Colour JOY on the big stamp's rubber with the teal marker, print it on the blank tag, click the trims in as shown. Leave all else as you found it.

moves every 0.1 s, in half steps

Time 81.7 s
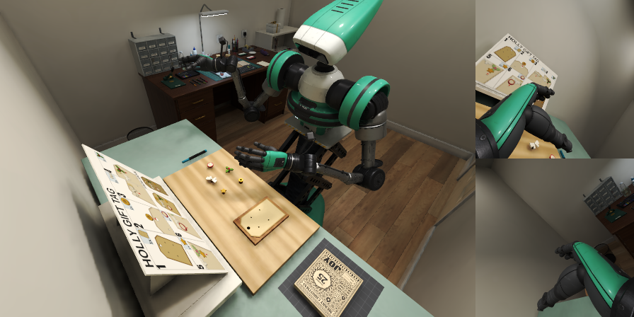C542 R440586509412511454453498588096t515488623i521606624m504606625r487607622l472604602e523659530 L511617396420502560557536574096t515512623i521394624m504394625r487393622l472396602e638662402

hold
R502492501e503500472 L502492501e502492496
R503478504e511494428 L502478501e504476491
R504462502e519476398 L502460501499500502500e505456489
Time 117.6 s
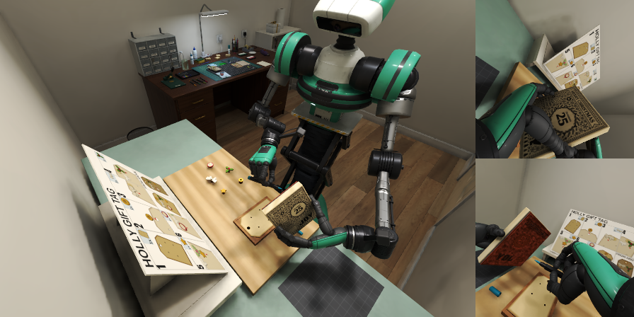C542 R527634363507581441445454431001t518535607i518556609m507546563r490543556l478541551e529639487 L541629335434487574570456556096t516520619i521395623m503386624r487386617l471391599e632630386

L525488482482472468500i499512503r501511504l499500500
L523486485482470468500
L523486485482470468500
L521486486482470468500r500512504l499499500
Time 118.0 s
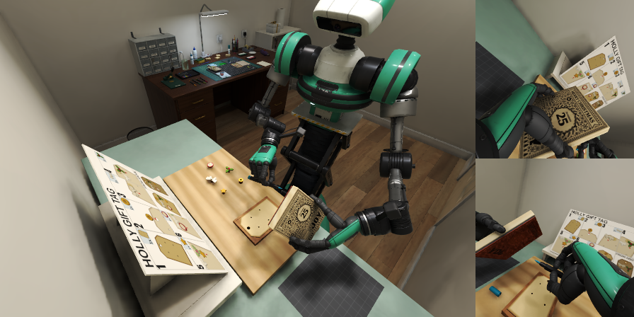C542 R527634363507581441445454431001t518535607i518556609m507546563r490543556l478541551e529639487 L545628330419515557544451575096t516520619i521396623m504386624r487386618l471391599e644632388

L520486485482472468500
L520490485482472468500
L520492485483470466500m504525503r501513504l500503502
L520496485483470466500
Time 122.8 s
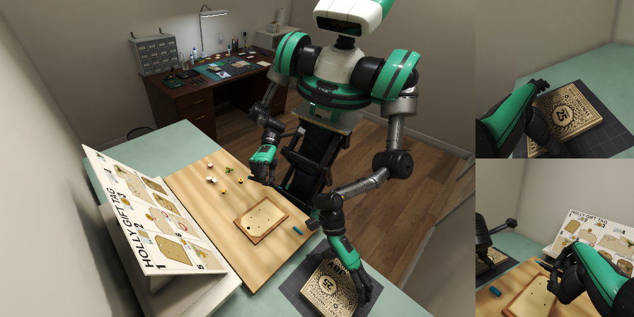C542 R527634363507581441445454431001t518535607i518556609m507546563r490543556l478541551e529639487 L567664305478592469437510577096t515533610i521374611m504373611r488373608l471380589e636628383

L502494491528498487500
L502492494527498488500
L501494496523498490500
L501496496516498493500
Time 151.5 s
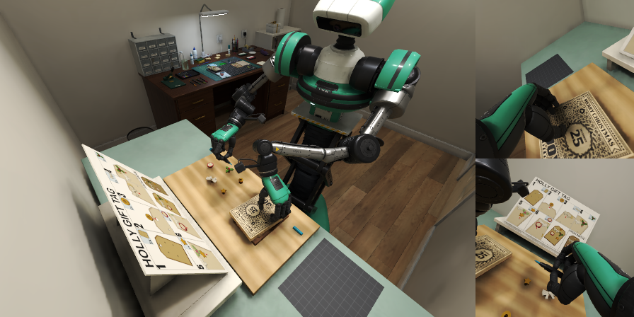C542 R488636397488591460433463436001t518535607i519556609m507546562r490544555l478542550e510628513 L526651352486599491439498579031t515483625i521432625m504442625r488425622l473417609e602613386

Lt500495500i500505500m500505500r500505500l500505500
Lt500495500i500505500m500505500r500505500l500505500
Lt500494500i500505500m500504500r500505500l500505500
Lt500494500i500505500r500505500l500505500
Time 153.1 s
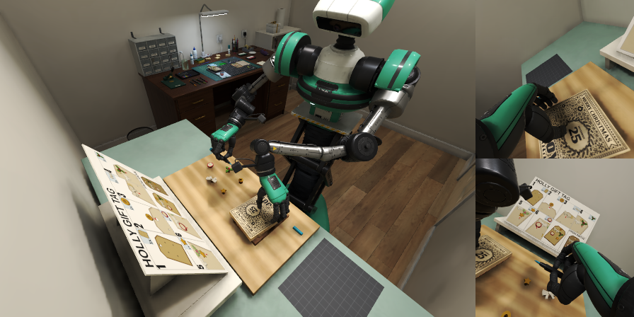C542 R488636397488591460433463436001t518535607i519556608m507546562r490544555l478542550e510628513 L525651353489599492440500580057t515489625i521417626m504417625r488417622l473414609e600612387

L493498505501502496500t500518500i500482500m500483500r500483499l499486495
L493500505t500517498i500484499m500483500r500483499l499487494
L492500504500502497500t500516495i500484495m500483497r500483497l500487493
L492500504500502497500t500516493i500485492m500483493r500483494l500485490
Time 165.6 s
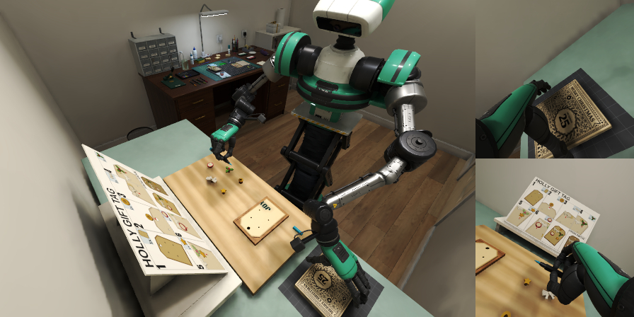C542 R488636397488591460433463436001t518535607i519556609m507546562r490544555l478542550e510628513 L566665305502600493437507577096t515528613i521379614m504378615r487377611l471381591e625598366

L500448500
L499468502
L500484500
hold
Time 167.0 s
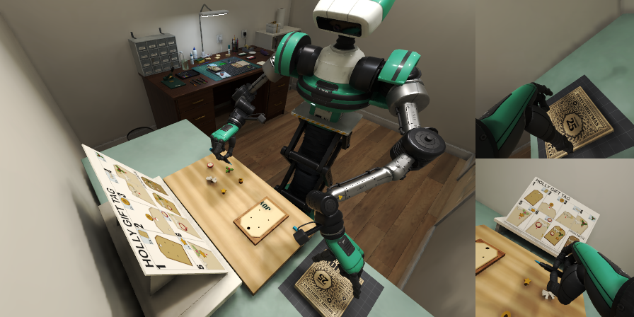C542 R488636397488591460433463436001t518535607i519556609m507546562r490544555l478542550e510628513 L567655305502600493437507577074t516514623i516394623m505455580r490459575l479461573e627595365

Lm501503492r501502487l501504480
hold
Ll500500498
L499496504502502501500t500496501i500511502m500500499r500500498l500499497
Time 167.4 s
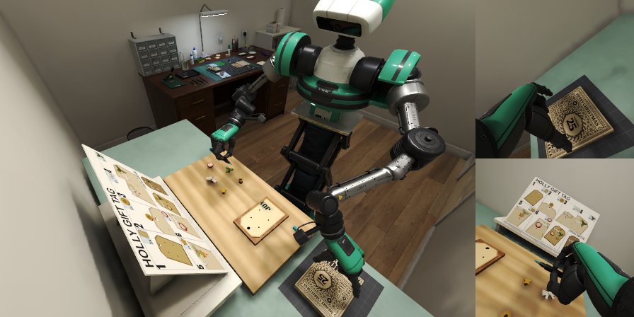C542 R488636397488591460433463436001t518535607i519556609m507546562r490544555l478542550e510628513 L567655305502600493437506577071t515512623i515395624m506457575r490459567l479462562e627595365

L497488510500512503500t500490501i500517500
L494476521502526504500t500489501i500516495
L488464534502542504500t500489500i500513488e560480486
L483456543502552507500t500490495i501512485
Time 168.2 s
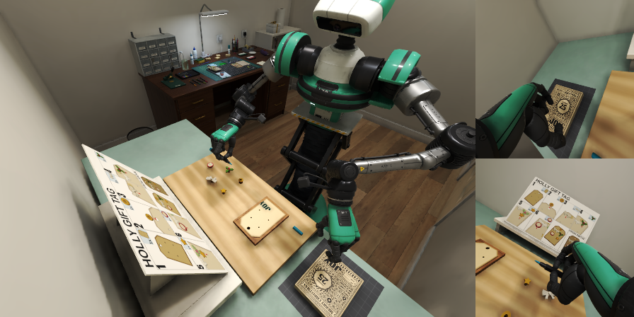C542 R488636397488591460433463436001t518535607i519556609m507546562r490544555l478542550e510628513 L560645322490600500499500600026t516483608i517427608m506456574r490459566l479461560e649590362

L480508551504562508500t500499500i501504499l500500499e550494504
L480512551504562508500t500501500i500501500e545492505
L478514549505562509500t501498499i500501500
L478516549505562509500t500498498i500502499
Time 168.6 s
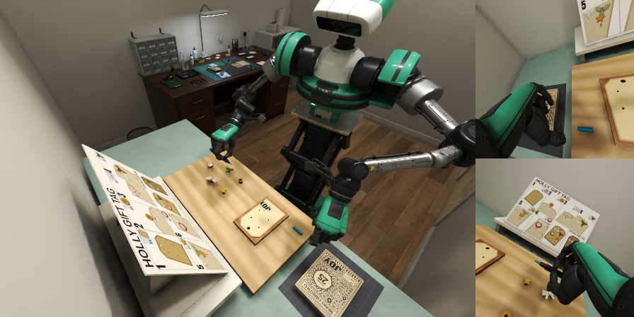C542 R488636397488591460433463436001t518535607i519556609m507546562r490544555l478542550e510628513 L556648333487599508544498590022t517480607i517430608m506456574r490459566l478461559e658590363

L478516549502562510500t500493497i501508497m500500497r500500498l501500498
L482524545502556510500t500499500i500499500m500500499r500500501l501500500
L485540534502544507500t500499500m500500501r500500501
L490552522502530504500
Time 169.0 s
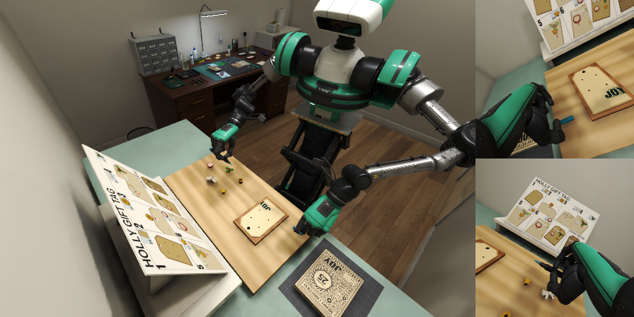C542 R488636397488591460433463436001t518535607i519556609m507546562r490544555l478542550e510628513 L552654342486598515574500567019t517477606i517430607m506457574r490460566l479461559e661591364

L494548511
L497532503502504501500
L500514500
hold
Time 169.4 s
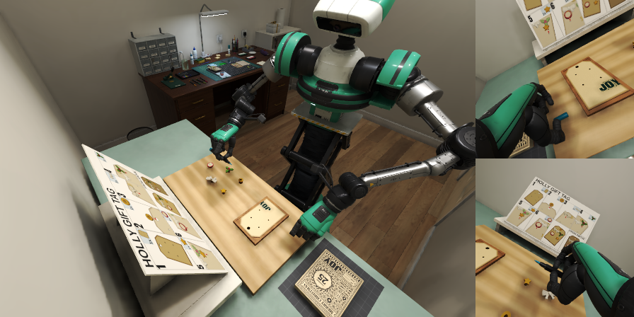C542 R488636397488591460433463436001t518535607i519556609m507546562r490544555l478542550e510628513 L552660343486598517577500564019t516477606i517429607m506457574r490460566l479461559e660594364

L500500500
hold
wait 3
L503510503t500499500i500501500
L503520505500502500500
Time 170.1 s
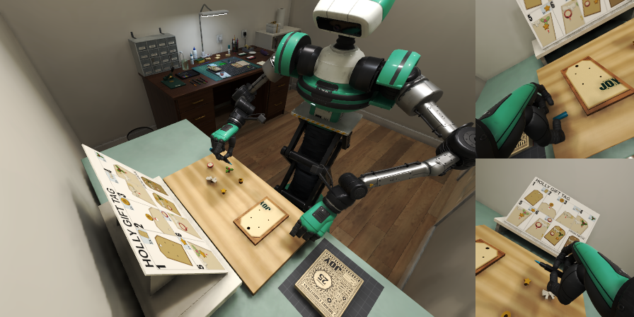C542 R488636397488591460433463436001t518535607i519556609m507546562r490544555l478542550e510628513 L552662343486598517577500564018t516476606i517430607m506456574r490460566l479461559e660594365

L503526503t501496500i501504499m500500499r500500499e496502499
L502526501t500499500i500502500m500500499r500501500
L500522500t500498500i500502500
L502520501t501493498i501506498m500500498r500500498l500500498
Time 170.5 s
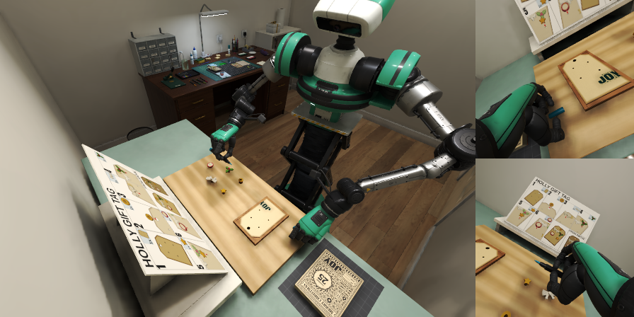C542 R488636397488591460433463436001t518535607i519556609m507546562r490544555l478542550e510628513 L552666343486598517577500564015t517474606i517432607m506457573r490460566l479461559e659595365

L500510500498500499500t500499500i500500501m500500501r500499500l500500501
Lt501497499i501504499m500500499r500499499l500500499
Lt500502501i499498501m500500502r500500501l500500501
Lm500500501
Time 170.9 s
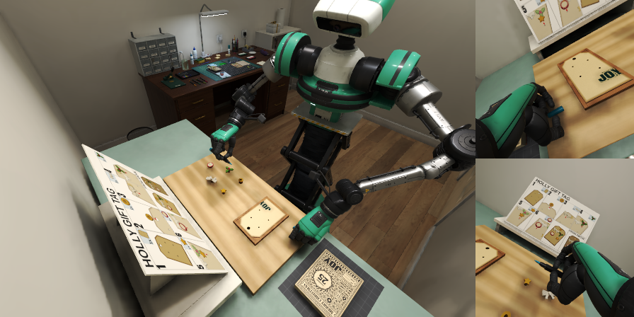C542 R488636397488591460433463436001t518535607i519556609m507546562r490544555l478542550e510628513 L552668343487598516577500564010t517471605i518435607m506457574r490460565l479461559e659596365

Lt500500501i500502501
Lt500496501i500504501
Li500505500
Lt500496500i501505500
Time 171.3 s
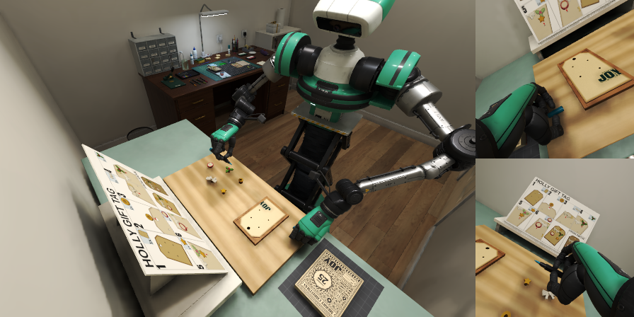C542 R488636397488591460433463436001t518535607i519556609m507546562r490544555l478542550e510628513 L552668343487598516577500564006t517468606i518438608m506457574r490460566l479461559e659596365

Li501505500
Lt500498500i501505500
Lt500498500i500505500
Lt500497500i500505500
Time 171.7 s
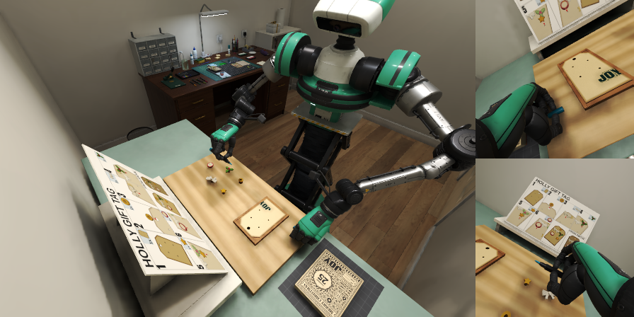C542 R488636397488591460433463436001t518535607i519556609m507546562r490544555l478542550e510628513 L552668343487598516577500564001t517466607i518444609m506457574r490460566l479461559e659596365

L500502500t500500499i500501499
Lt501498498i501503497m500500498r500500499l500500499
Lt501496497i501505496m500500497r500500497l501500497
Rt502515492 Lm500500497
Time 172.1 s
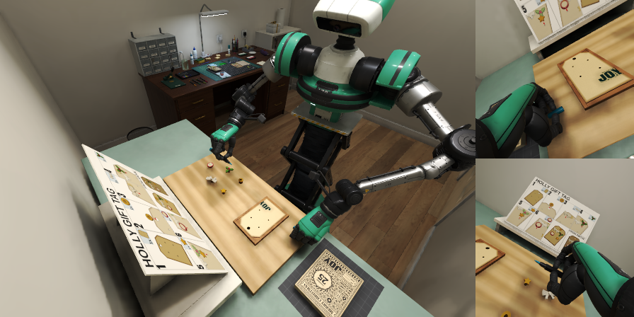C542 R488636397488591460433463436001t518535607i519556609m507546562r490544555l478542550e510628513 L552668343487598516577500564000t518466606i519444608m506457572r490460564l479461558e659596365

Lt500494497i501506497m500500497r500500497l501499497
L499502502m500500497r500500497
Lm500500497r500500497l500500498
Lt500494498m500500497r500500497l500500498
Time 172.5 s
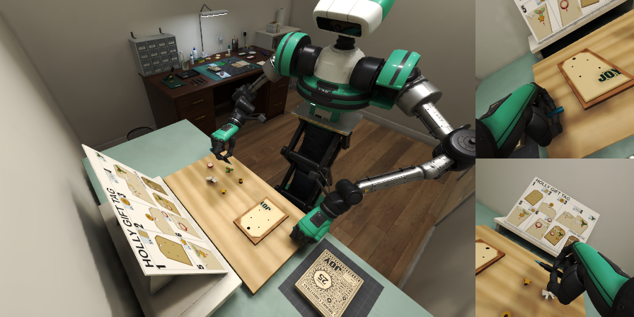C542 R488636397488591460433463436001t518535607i519556609m507546562r490544555l478542550e510628513 L552668343487598516577500564000t518465606i519444608m506456568r490460561l479460555e659596365

hold
L502502501i501507497m500500497r500499497l500499498
hold
hold
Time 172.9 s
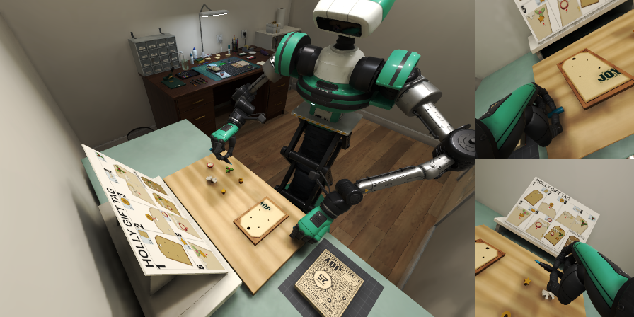C542 R488636397488591460433463436001t518535607i519556608m507546562r490544555l478542550e510628513 L552668344486598516577500563000t517465606i519444608m507456565r491459557l479459552e659596365

R505500494 L500486500t501493497i502508496m500499498r499499499l500499499
R514500486t501513494i502487491 L499470502497500503500t502487493i503513492m500499499r499498500
R524498476t501512494i502488491 L488452506489498514500t502482489i504517488
R532498469t501511494i502489492 L480444512477498525500t502481489r500499499
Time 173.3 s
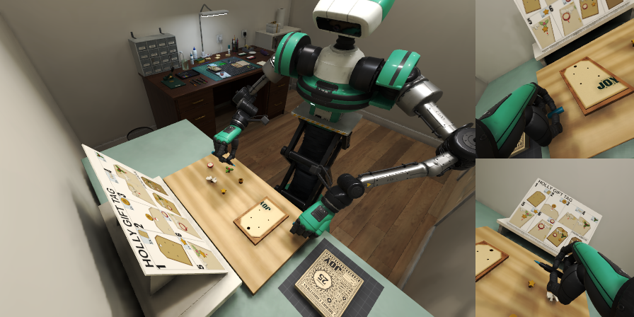C542 R491636394488591460433463436001t518535607i520556608m507546562r490544555l478542550e511629510 L551663344482598513577505564000t518465606i519445608m507456564r490458557l478458552e661595365

R537498463 L469442519467498535500t502482490i504517489m500499499r500499499
R538498462t501510495i502490493 L463446524460496540500t501485492i503514491l500500499
R540500460 L457446525459496544500t502483490i504516489
R540500460 L457446525458496546500t502481489i504518488
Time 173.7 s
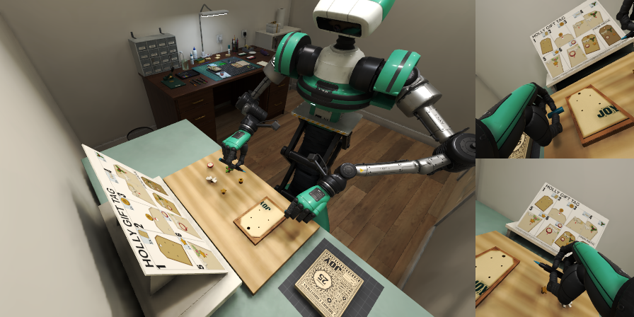C542 R499636386488591460433463436001t518534607i521556608m507546562r490544555l478542550e514632501 L542650347455589487568543559000t518465606i519445608m507455563r490457556l478458551e665602369

R538500459 L457448525458496546500t502481488i504518487e493566531
R538500462i499491494 L456452526459496544500
R537500463 L451458530463496540500
R532500467 L448468536471496533500
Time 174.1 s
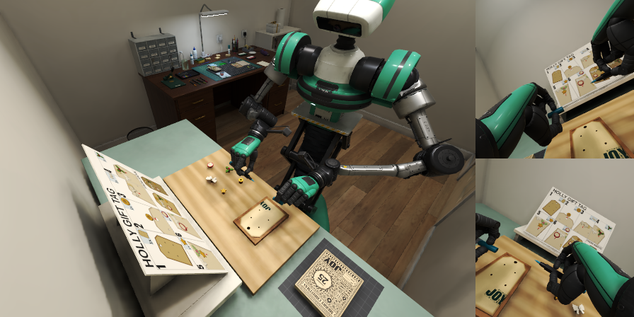C542 R508636376488591460433463436002t518534607i519556608m507546562r490544555l478542550e518633491 L531637353430560462545579542000t518465607i519445609m507455563r490457556l478458551e662616375

R523500475 L457480535481498521500
R515498484 L469492526
Re498496493 L483500515t501485491i503515490r500500499
L495500506t500489494i502511493m500500499l500499499
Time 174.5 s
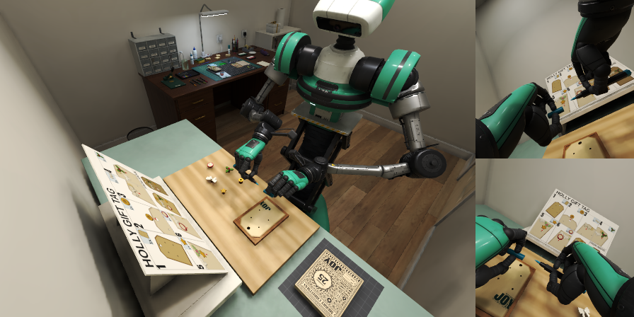C542 R511636373488591460433463436002t518534607i519556608m507546562r490544555l478542550e520633487 L525635357427553458539584538000t518465607i519445609m507455563r490457556l478458551e655622379

Lt500491495i502510494
hold
R500500500 Ll501500501
hold
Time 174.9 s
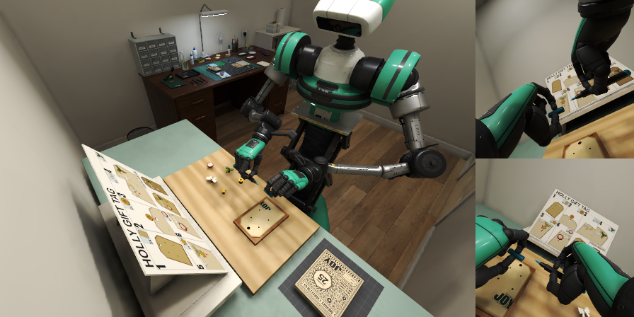C542 R511636373488591460433463436002t518534607i519556608m507546562r490544555l478542550e519633487 L525635357427553458539584538000t517465606i521445609m507455562r490457555l478458550e655622379

hold
hold
L492494504502494501500
L484490507503488503500
L479490514503488503500e469512506
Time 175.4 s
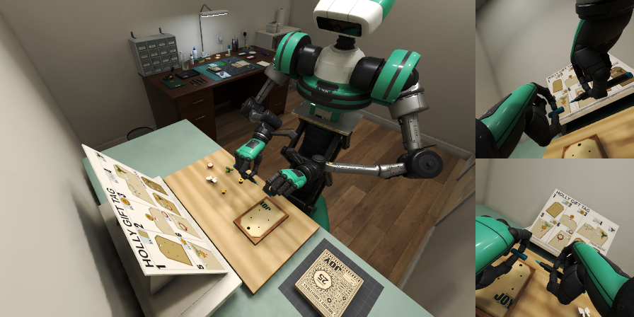C542 R511636373488591460433463436002t518534607i519556608m507546562r490544555l478542550e519633487 L524634358427553457538584540000t517465606i521445609m507455562r490457555l478458551e653624380

L481494518e473508504
L483496517e479506504
Rt501510494i502492495 L486498517500498500500e483508505
L486498517
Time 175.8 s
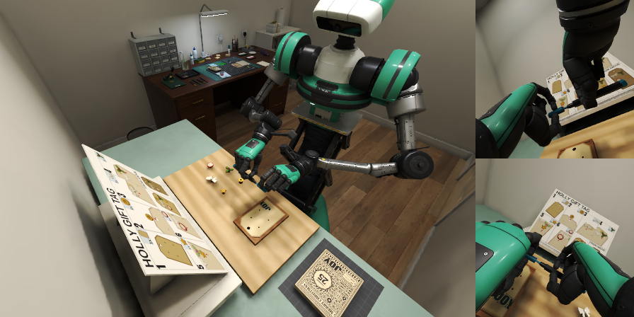C542 R511636373488591460433463436002t518534607i519556608m507546562r490544555l478542550e519633487 L520633362429553454535583542000t517465606i521445609m507455562r490457555l478458551e648626381

L487500516t502491496m500500501
L489500514
L489500514
L490498512
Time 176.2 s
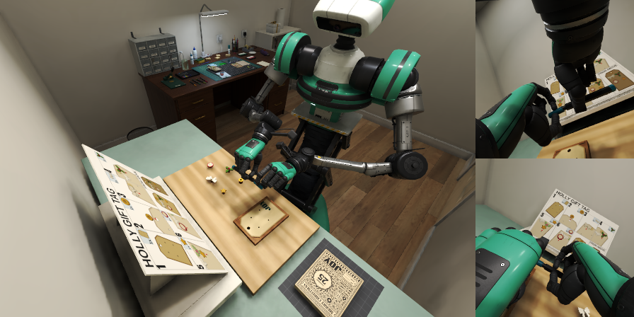C542 R511636373488591460433463436001t518535607i520556608m507546562r490544555l478542550e519633487 L518633364429553454535583543000t517465607i521445609m507455563r490457555l478458551e645627382

L492498509
hold
Rt501512494i501489494 L497500503t502489494i500511492l500501500
Rt502513493i502487492 L497500503t503487493i501513491
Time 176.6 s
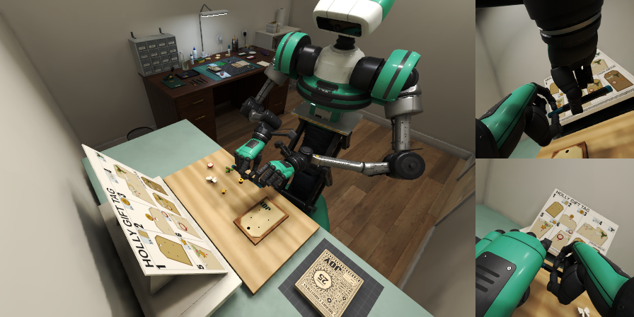C542 R511636373488591460433463436001t518535607i519556608m507546562r490544555l478542550e519633487 L516633366429553454535583543000t517465607i521445609m507455563r490457555l478458551e644628382

Rt502515492i502486491 Lt503485492i501515490
Rt503520488i504482487m500499501r500500501l500499501 Lt504480488i503518486r500500501
R504500498t504528479i506475478r500499501 L497498503t505472479i507525477l501500501
R507500495t505529477i507473476 L495498506t505470477i507527475
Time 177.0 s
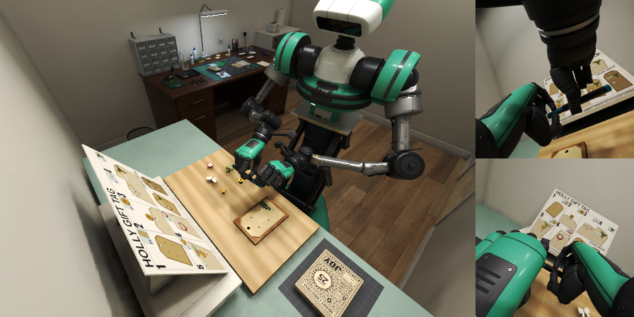C542 R511636373488591460433463436000t518536607i519557608m507545563r490543556l478542551e519633487 L516633366429553454535583543000t518465607i519445608m507455563r490457556l478458551e644628382

R508500493t505530476i507472475 L494498508t505469476
R508500493 L492498509i508528474r500500499
R511500493t505529477r500501499 L492498509t506471477i508529473
R512500492 L493498512
